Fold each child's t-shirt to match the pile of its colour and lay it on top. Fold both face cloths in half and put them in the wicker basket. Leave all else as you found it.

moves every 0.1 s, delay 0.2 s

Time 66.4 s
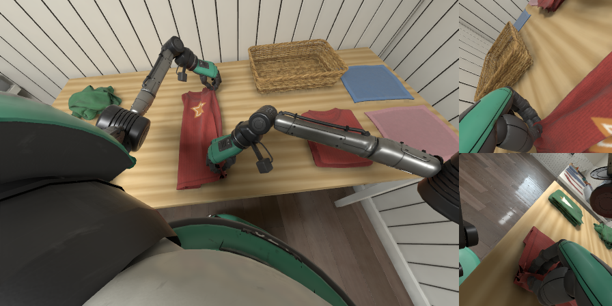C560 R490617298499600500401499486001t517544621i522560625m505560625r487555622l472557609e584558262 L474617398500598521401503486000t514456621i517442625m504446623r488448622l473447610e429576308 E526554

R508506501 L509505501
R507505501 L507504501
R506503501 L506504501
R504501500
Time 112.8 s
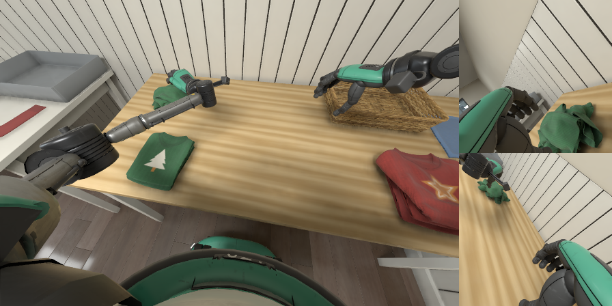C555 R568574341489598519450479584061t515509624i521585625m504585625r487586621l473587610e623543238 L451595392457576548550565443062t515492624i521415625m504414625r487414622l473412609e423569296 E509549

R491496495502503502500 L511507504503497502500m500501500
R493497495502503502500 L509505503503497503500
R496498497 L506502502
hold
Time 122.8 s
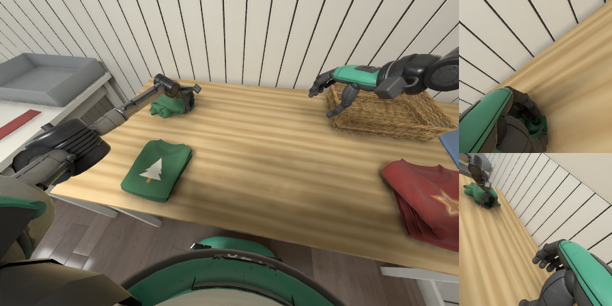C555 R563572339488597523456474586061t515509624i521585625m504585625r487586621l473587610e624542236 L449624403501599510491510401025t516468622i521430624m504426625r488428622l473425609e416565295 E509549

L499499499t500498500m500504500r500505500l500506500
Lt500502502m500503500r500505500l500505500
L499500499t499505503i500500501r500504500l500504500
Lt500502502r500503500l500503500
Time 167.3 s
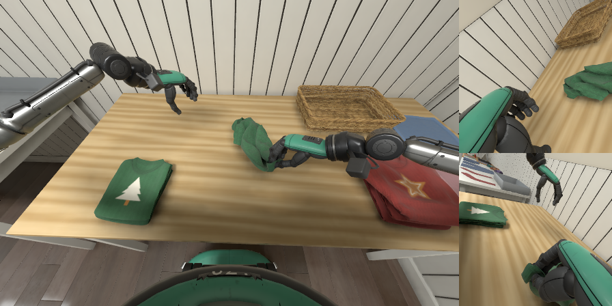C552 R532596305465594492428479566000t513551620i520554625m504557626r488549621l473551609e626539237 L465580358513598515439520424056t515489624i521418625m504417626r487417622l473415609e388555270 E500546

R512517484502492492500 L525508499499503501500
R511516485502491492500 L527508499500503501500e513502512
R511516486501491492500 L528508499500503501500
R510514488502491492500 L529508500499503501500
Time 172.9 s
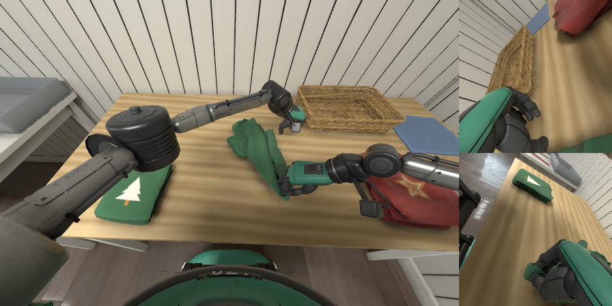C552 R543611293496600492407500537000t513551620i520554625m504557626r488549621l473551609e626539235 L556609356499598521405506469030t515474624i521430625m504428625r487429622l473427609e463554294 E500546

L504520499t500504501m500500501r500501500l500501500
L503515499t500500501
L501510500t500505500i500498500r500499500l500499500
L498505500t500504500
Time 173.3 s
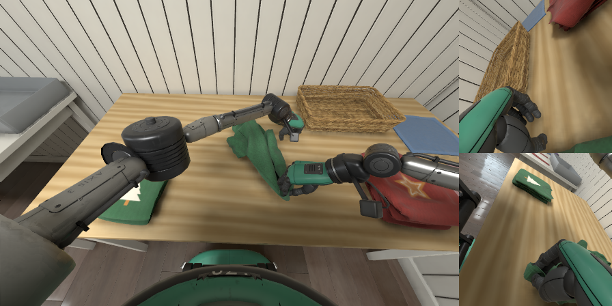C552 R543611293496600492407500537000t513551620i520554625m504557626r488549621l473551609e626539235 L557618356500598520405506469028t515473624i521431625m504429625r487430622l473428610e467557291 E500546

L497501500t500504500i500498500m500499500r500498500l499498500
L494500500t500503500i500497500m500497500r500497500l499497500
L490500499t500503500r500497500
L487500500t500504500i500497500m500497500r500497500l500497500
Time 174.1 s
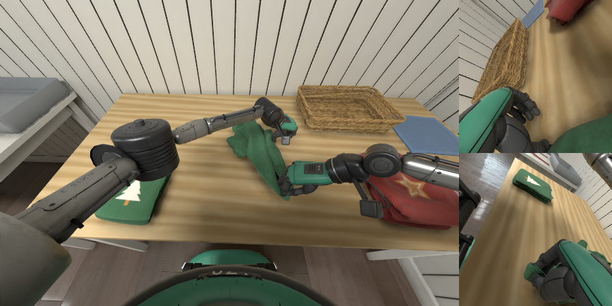C552 R543611293496600492407499537000t513551620i520554625m504557626r488549621l473551609e626539235 L550619356500598521405506468042t515482624i521425625m504425625r487424622l472422610e458559293 E500546

L485500499t500502500m500498500l500498500e483498503
L486500500t500504500i500496500m500496500r500496500l500497500e484497503
L487499500i500498500m500498500r500498500
L489500499t500505500i500496500m500496500r500496500l500496500
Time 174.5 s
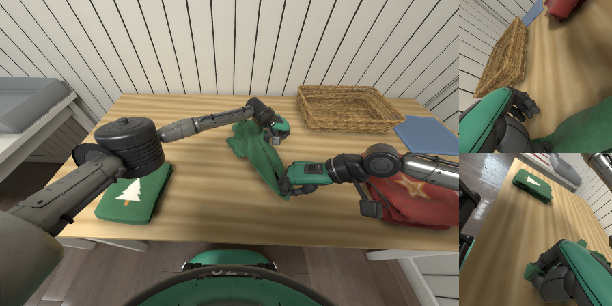C552 R543611293496600492407499537000t513551620i520554625m504557626r488549621l473551609e626539235 L544619356500598521405506468049t515484624i521421625m504421626r487420622l472418610e451559295 E500546

L492499500
L495500500t500504500
hold
hold
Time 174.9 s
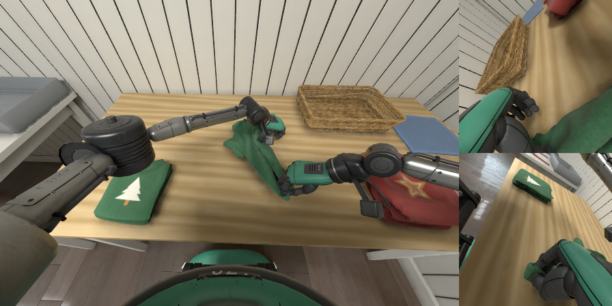C552 R543610292496600492407500537000t513551620i520554625m504557626r488549621l473551609e626539235 L540619355500598521405506469056t515489624i521417625m504417626r487417622l472414610e447559295 E500546

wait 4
E500494
E500473
E500448
E500433
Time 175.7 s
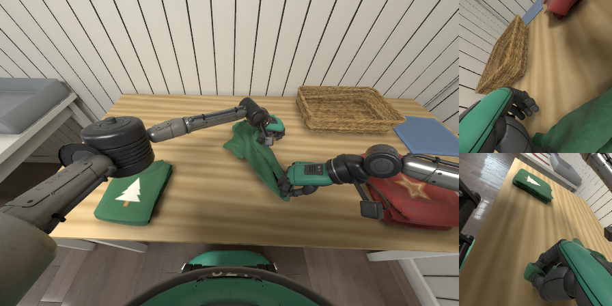C551 R543611292496600492407500537000t513551620i520554625m504557626r488549621l473551609e626540234 L540620355500598521405506468058t515490624i521417625m504417626r487417622l472414610e447560295 E500544

Lt500500501 E500440
hold
hold
hold
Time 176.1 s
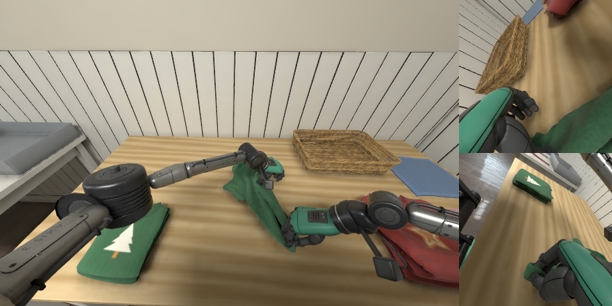C536 R543617290496600492407500537000t513551620i520554625m504557626r488549621l473551609e626545233 L540626353500598521405506469058t515490625i521417625m504417626r487417622l472414610e447565293 E500530

hold
Lt501500499
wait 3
R500496501 L499494500t499500500m500501500r500501500l500501500
R500493502500501500500 L499488500500499499500t499499500i500501500r500502500
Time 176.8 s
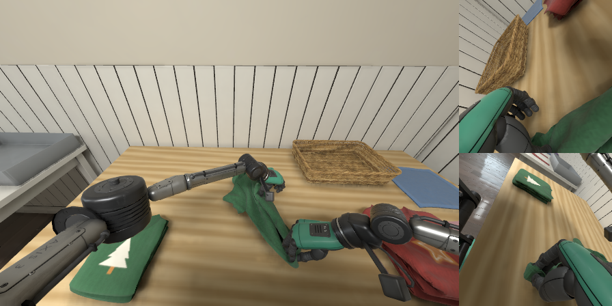C535 R543617290496600492407500537000t513551620i520554625m504557626r488549621l473551609e626546233 L540626353500598521405506469057t516489624i521417625m504417626r487417622l472414610e447566293 E500529

R500490503 L499483500r500501500
R500488504 L499480500500499500500r500502500l500501500
R500487505500501499500 L499478501500499500500t500495500i500503500m500502499r500506500l500506500
R500486506 L499478500500499500500t500498500i500502500m500502500r500501500l500501500
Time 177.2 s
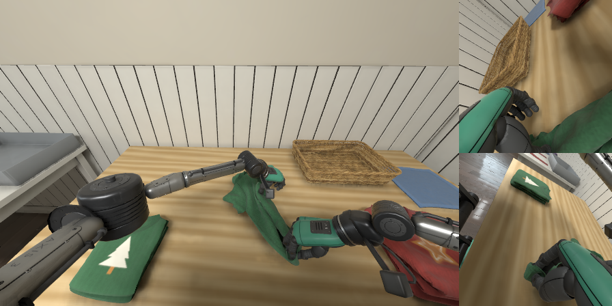C535 R543614291496600492408499538000t513551620i520554625m504557626r488549621l473551609e626545232 L540621353500598521406507468056t515488624i521418625m504418626r487418622l472415610e445563294 E500529

R500484506500501500500 L498480500t500496500i500502500r500504500l500504500
R500483507 L497481500499499499500t500501500m500499500r500499500l500499500
R500483507 L493483500496497498500t500501500m500501500r500499500
R499482508500502500500 L488485501494497496500t500499500
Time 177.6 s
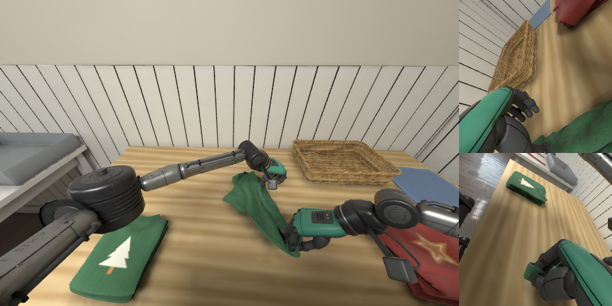C535 R543608294496600492408500540000t513551620i520554625m504557626r488549621l473551609e626544233 L539612353500598521406507466050t515485624i521420625m504420625r487422622l473420610e443560295 E500529

R500480509501506500500 L481487501492497495500t500499500e482495500
R499478509502509501500 L474488501491496496500r500501500
R498475510503511501500 L468487501492496496500i500501500m500501500r500501500
R497472511503512501500 L463488500492496495500i500502500l500501499
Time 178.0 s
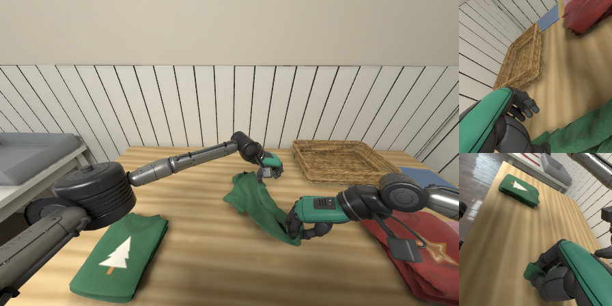C535 R543600298495600493411499545000t513551620i520554625m504557626r488549621l473551609e626543233 L533606353505599511408509461050t515485624i521420625m504420625r487420622l473418610e435558295 E500529

R496469512503512501500 L458488500492497495500t500496500m500501500
R496468514503512500500 L455489501491497495500t500499500m500501500r500501500
R495466515503512500500 L453490501491496496500t500496500i500502500m500501500l500501500
R494465515503512501500 L452490501492496496500t500501500i500500501r500501500e468498488
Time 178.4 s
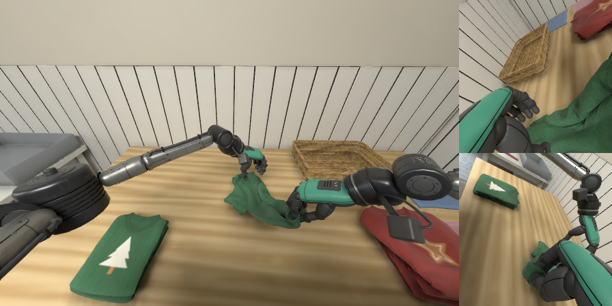C535 R542587303493600499420495560000t513551620i520555626m504557626r488549621l473551609e626542234 L516601353512599500411510455047t515483624i521422625m504421625r487421622l473420609e421559291 E500529

R494464515503512501500e497495516 L453490501492497495500i500501500m500501500e470497487
R494464516503511501500e497494518 L454490501491497495500t500501500r500501500l500501500
R494464516503511501500e495493521 L456491500491496496500m500501500
R494465516502512501500 L459492500491496496500r500502500l500501500
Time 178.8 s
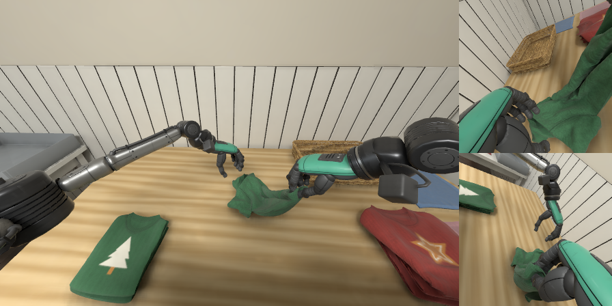C535 R540572310493600504432492573000t513551620i520555626m504557626r488549621l473551609e625541240 L496596354519598489415511449046t515483624i521423625m504423625r487422622l473420609e408559286 E500529

R494465516503512501500 L464492501492497496500t500495500i500502500m500501500
R494466515503512501500 L469492501492497496500t500498500i500501500m500502500l500501500
R495468514503512501500 L476493500491496495500t500496500i500502500
R495471512503512500500 L483493500492496495500t500501500l500501500
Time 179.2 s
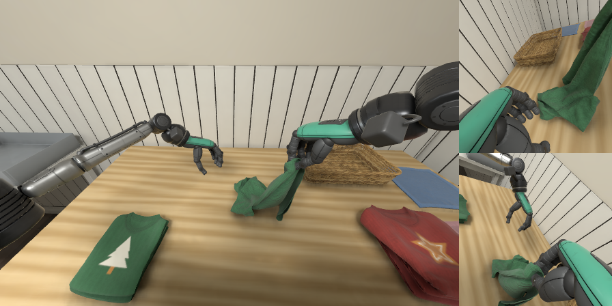C535 R537557317492599510446487583000t513551620i520555626m504557626r488549621l473551609e622537250 L480592353526594478418509443042t515481624i521425625m504424625r487424622l473421609e401559281 E500529

R496474511503512500500i499481491 L488493500494494495500
R496476511503512501500 L491494499497491494500t500501500r500501500
R497478510502513500500 L493495498498489493500
R497479509502514499500i495484492 L494495497498489493500l499501500
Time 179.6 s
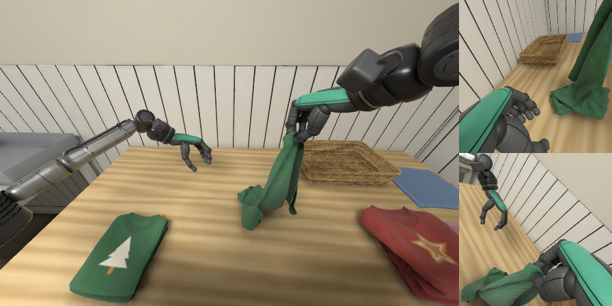C535 R535544323493599515463483591000t514551620i523554625m504557626r488549621l473551609e618533259 L473589353536589471424509436041t515481624i521426625m504425625r487424622l473422609e397560278 E500529

R496480508502515499500i495485493 L494494496498489493500m500501500
R497482508502515499500 L494494495498489493500m500501500r500501500l500501500
R497482509502515498500i492489494 L494495494498489493500t500495500i500502500e484498483
R497482509502515498500 L495495493498489493500t500499500i500501500l500501500
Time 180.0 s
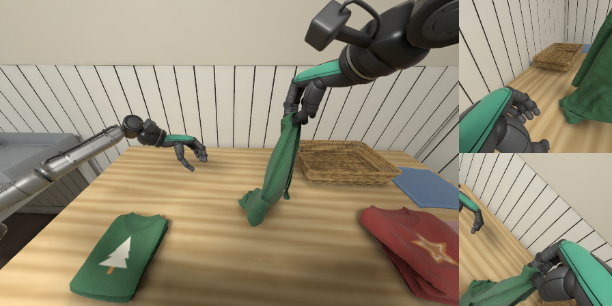C535 R534536327498598519483481597000t514551620i527549624m504557626r488549621l473551609e611528267 L471587352549584476437515424040t515481624i521426625m504426625r487425622l472423609e391561271 E500529

R497482508502515499500i495487493 L495495492498489493500t500496500i500502500m500501500
R497482508502515499500i499484492e483483512 L495495492498489493500t500501500i500500501
R497482508502515499500e481481511 L495495492498489493500
R497483508501515499500i494488494e480481510 L496496491498489492500r500501500l500501500
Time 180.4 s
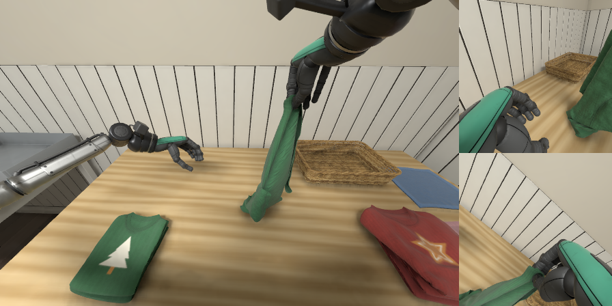C535 R533528331504598522505478597000t512552619i524552624m504559626r488549621l473551609e603521273 L469584349561577483453518414036t515478624i521428625m504426625r487426622l472424609e384560263 E500529

R497484508501515498500i494492496e479479508 L496496490498489492500i500500499
R497484508502515498500e480477504 L496496490498490493500
R497484508502515499500i498488494m501485493e480475501 L496496490498490493500
R498485508502515499500e480475499 L497497490498489493500t500499500r500501500
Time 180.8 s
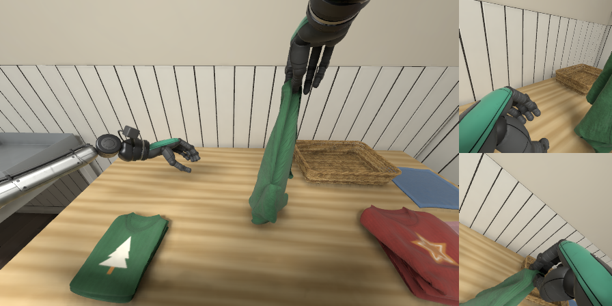C535 R532521334511597522526476593000t509552619i522549623m504560627r488549621l473551609e595511277 L467582346572569492470520407037t515479624i521427625m504427625r487426622l472425609e379558255 E500529

R498485507502515498500e478475498 L497496490498489493500t500495499i500502500m500501500
R498486507502515498500i496494497e478477497 L497496490497489493500t500499500i500501500l500501500
R497486507502514499500i496496498e477479497 L497496490497489493500t500497500
R497486507502514499500e476480496 L497497490498489493500t500502500i500499500
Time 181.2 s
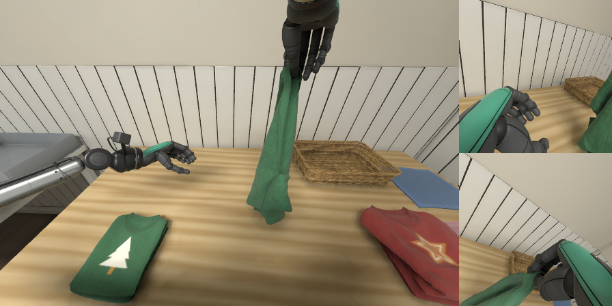C535 R531514338517596521546473584000t511553619i524544621m504560627r488549621l473551609e585501276 L466581342579561502488519403034t515477624i521428625m504427625r487427622l472425609e375554248 E500529

R498487507502515499500t509518490i497493496e474481496 L497497489498489493500t500501500i500500501m500501500
R498488507502515499500i498491495e473482495 L498497489498489493500t500501500i500501500r500501500l500501500
R498489506502515499500e471482494 L499497490498489493500t500496500
R498489506502515498500t513517491e470483493 L499497491498489493500t500499500i500501500
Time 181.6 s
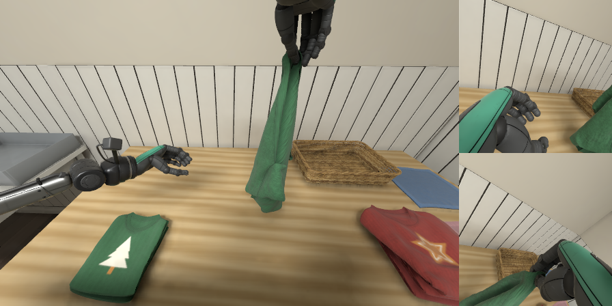C535 R531508341523595519564470571000t507554618i519547623m503561628r488549621l473551609e574493274 L465579338584553514506516402035t515478624i521428626m504428625r487427622l472425609e372551241 E500529

R498489506502515498500e468485492 L499497491498489493500t500497500i500502500m500501500
R499490506502515498500e466487492 L499497491498489493500t500501500i500499500m500499500
R499491506502515499500e465490492 L498498492498489492500i501500500m500501500
R499491505502514499500e463493493 L499497493498489492500i501500500r500501500l500501500
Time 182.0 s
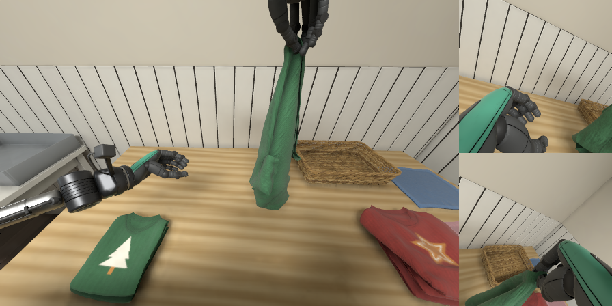C535 R530504343529594516577467554000t505554617i518548623m504561628r488549621l473551609e560486271 L465578334585545526523512403031t515475624i521430625m504429625r488428622l473426609e371551236 E500529

R499492505502514498500e461498495 L499498493498489493500i500501500
R499493505502515498500e458502497 L499498494498489493500i499500500m500499500
R499493504502515499500e457506499 L500498495498489492500t500496500i499502500m500501500
R499494503502514499500e457512501 L500498495498490493500t500501500i500499500m500499500
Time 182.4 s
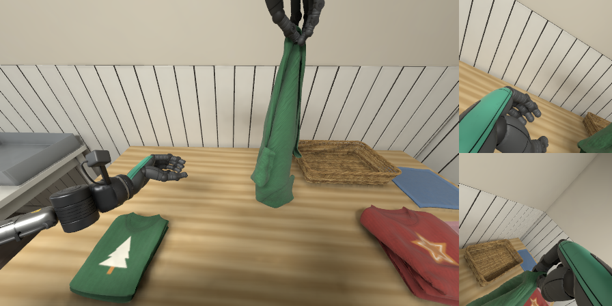C535 R530500345534593512587464535000t505554617i518548623m504561628r488549621l473551609e543485269 L464576331584537539540505408032t515476624i521430625m504430625r488429622l473427609e371550234 E500529

R499495502501508499500e472511501 L499499497499494496500t500497500i500502500m500502500
Re489504501 L500499499t500502500i501500500m500501500
hold
L501500499500500500500i500499500
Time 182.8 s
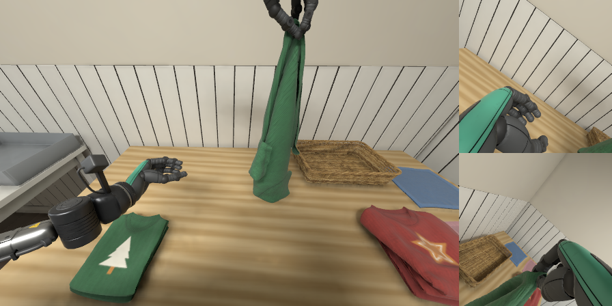C535 R529497346536593508591463520000t505554617i518548623m504561628r488549621l473551609e531488269 L463575330582531548551500414029t515475624i521431625m504430625r488429622l473427609e371552234 E500529

R501500499 Lm500499500
L500500500
R500500500500501500500
hold
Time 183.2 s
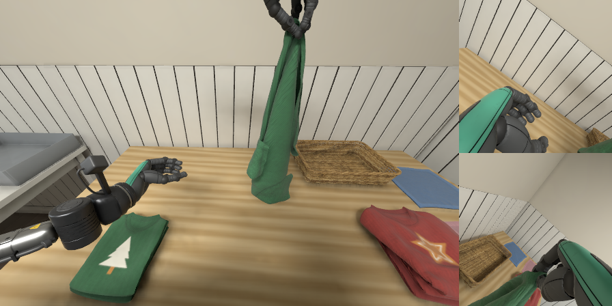C535 R530497346536593508591463520000t505554617i518548623m504561628r488549621l473551609e531488269 L463576330582531548551500414032t515477624i521430625m504430625r488429622l473427609e371552234 E500529

hold
hold
R500499499
hold
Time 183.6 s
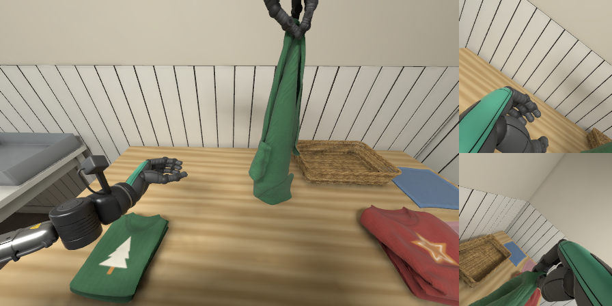C535 R530497346536593508591463519000t505554617i518548623m504561628r488549621l473551609e531489269 L464576330582531548551500414032t515477624i521430625m504430625r488429622l473427609e371552234 E500529

hold
hold
hold
hold
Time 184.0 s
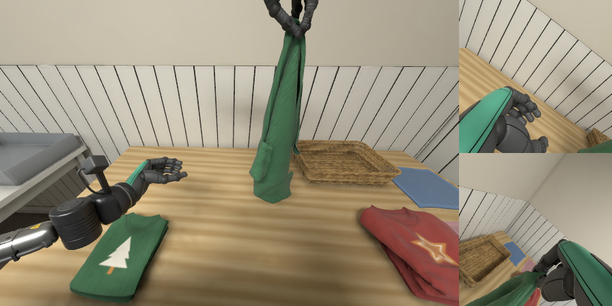C535 R530497346536593508591463519000t505554617i518548623m504561628r488549621l473551609e531489269 L464576330582531548551500414032t515477624i521430625m504430625r488429622l473427609e371552234 E500529

hold
hold
hold
hold
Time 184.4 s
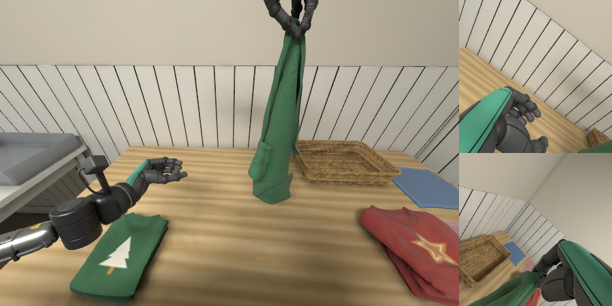C535 R530497346536593508591463519000t505554617i518548623m504561628r488549621l473551609e531489269 L464576330582531548551500414032t515477624i521430625m504430625r488429622l473427609e371552234 E500529

hold
hold
L504501499500502506500
L507502499500505511500
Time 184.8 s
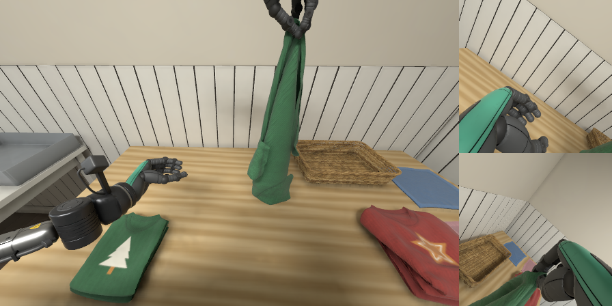C535 R530497346536593508591463519000t505554617i518548623m504561628r488549621l473551609e531489269 L464576330582531548551500414032t515477624i521430625m504430625r488429622l473427609e371552234 E500529

L510503498500506513500
L512505498500506513500
L514506498500506513500
L515507497500506513500
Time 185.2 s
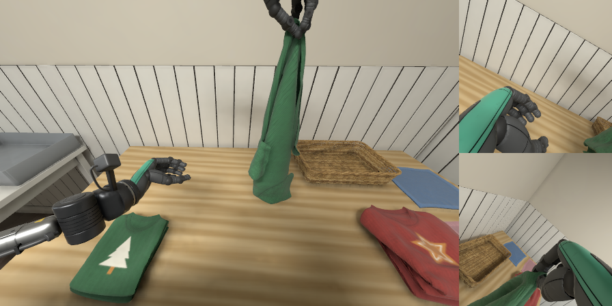C535 R530497346536593508591463519000t505554617i518548623m504561628r488549621l473551609e531489269 L467578329579545542543508410032t515477624i521430625m504430625r488429622l473427609e372555237 E500529

L516507496500506513500
L517507496499506513500
L518507496499506513500
L518506496500507513500t500501500i500499500r500499500
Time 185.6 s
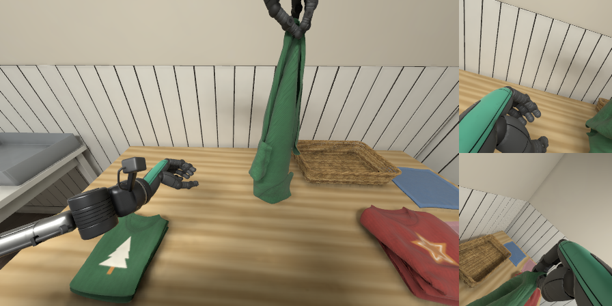C535 R530497346536593508591463519000t505554617i518548623m504561628r488549621l473551609e531489269 L474582328572560535532515407032t515477624i521430625m504430625r488429622l473427609e375561243 E500529

L519505496500507513500
L519504496500506512500
L519503495500506512500
L519501494501506513500m500499500l500499500
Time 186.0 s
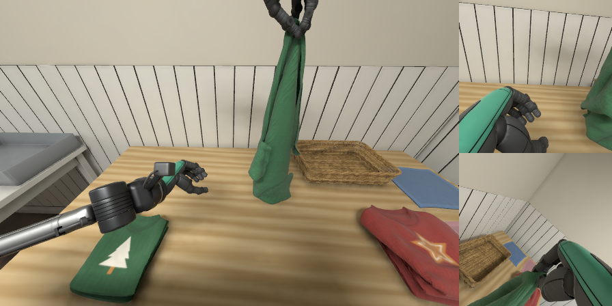C535 R530497346536593508591463519000t505554617i518548623m504561628r488549621l473551609e531489269 L482585326562573528520520404033t515477624i521429625m504430625r488428622l473427609e380566252 E500529

L519499493503509513500
L519499492504512513500t500501500i500499500m500499500r500499500
L520498491505514513500e510497517
L520498489505514512500m500499500l500499500
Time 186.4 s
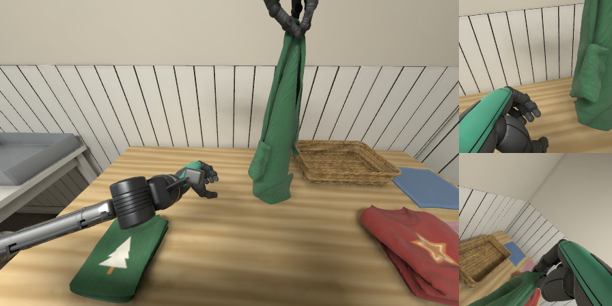C535 R530497346536593508591463519000t505554617i518548623m504561628r488549621l473551609e531489269 L489585323550583524502526403034t515477624i521429625m504429625r488428622l473426609e386569260 E500529

L521497487505514512500
L522497485505514513500t500501500
L522497485506514513500
L522497485506514512500i500499500m500499500r500499500l500499500
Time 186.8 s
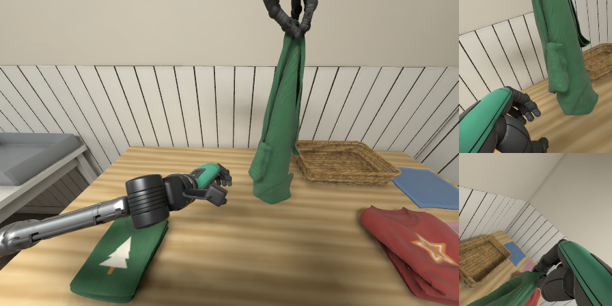C535 R530498346536593508591463519000t505554617i518548623m504561628r488549621l473551609e531489269 L498585317538590521476531408035t515478624i521428625m504428625r487427622l473425609e391568268 E500529

L523497484505514512500
L523496484505514512500t500501500
L523496486505514512500e522490522
L523496487505514513500i500499500m500499500r500499500l500499500
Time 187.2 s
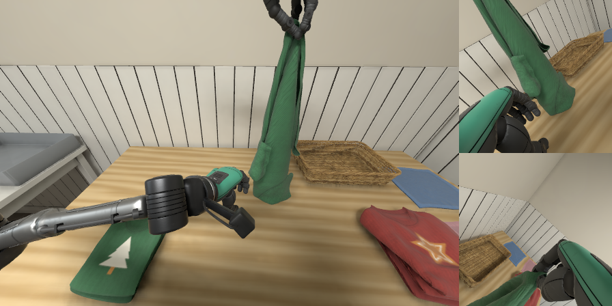C535 R530498346536593508591463519000t505554617i518548623m504561628r488549621l473551609e531489269 L507584310525594522452532419037t514479624i521427625m504427625r487427622l473425609e399567277 E500529

L523496488506514513500
L522496490505514512500t501501500
L521496493505514512500
L521496495506514512500t500502500i500499500m500499500r500499500l500499500
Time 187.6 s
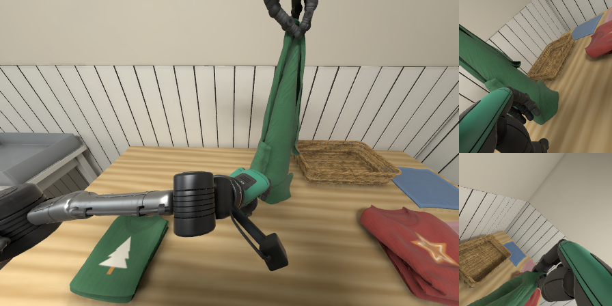C535 R530497346536593508591463519000t505554617i518548623m504561628r488549621l473551609e531489269 L517582305512596526430527433038t515480624i521426625m504426625r487426622l473424609e410562286 E500529

L521496497508510511500
L522495499509506509500i500499500m500499500r500499500l500499500
L523494500510505508500
L523493501511505508500t500501500i500499500m500499500r500499500l500499500e530484510
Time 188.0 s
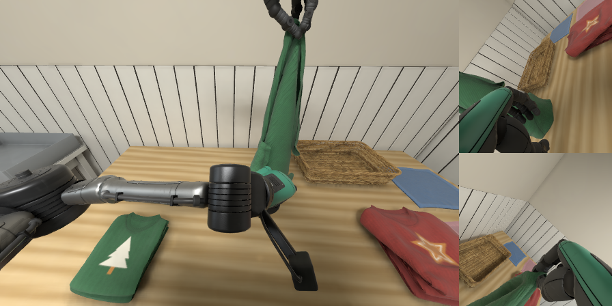C535 R530497346536593508591463519000t505554617i518548623m504561628r488549621l473551609e531489269 L526581305501593536417521448041t515481624i521425625m504425625r487425622l473423609e422557292 E500529

L523493501511505508500e530482508
L523493502510505508500t500501500i500499500m500499500r500498500l500498500
L522492503510505508500i500499500m500499500
L521492503511505508500t500502500i500499500m500499500
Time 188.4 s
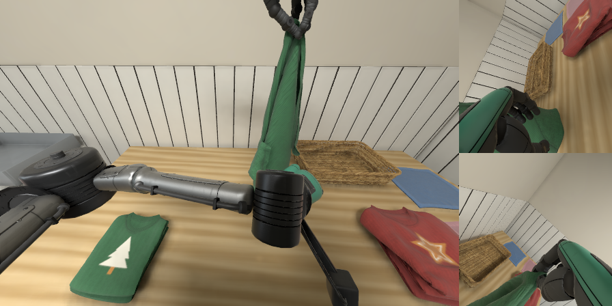C535 R530498346536593508591463519000t505554617i518548623m504561628r488549621l473551609e531489269 L535578306492586550411517457043t515482624i521424625m504424625r487424622l473422609e436550296 E500529

L519491503511505508500i500499500m500499500
L516491503510505508500i500499500m500499500r500499500l500499500
L512492504510505508500i500499500m500499500
L509492504511505508500t500501500i500498500m500499500r500499500l500498500
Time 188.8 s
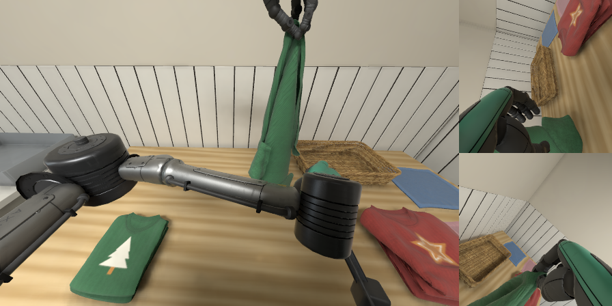C535 R530498346536593508591463519000t505554617i518548623m504561628r488549621l473551609e531489269 L543574308486576564406511466046t515484624i521423625m504423625r487423622l473421609e446544297 E500529

L507492505512503507500m500499500
L505492507512500505500t500501500m500499500r500499500
L504492508512499505500m500499500
L503491510512499505500t500502500i500499500m500499500r500498500l499499500
